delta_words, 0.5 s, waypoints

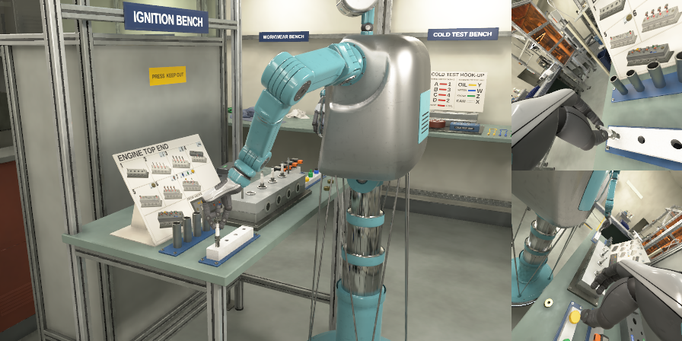R 278 327 1946, 1 100 0, -62 0 -79, 40, tips 15 19 124, 24 74 125, 7 74 125. L -108 471 1226, 0 100 0, 98 0 20, 0, tips 15 -35 124, 16 -55 125, 6 -44 65. Base. Camera 572, 0 25 97, 100 0 0

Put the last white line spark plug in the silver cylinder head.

R left 84 down 30 near 91 ccw 36t500500500i500500500m500500500 L left 4 up 62 away 19 tipaway 0 open 1t501491497i502510496m500499498 B500500500
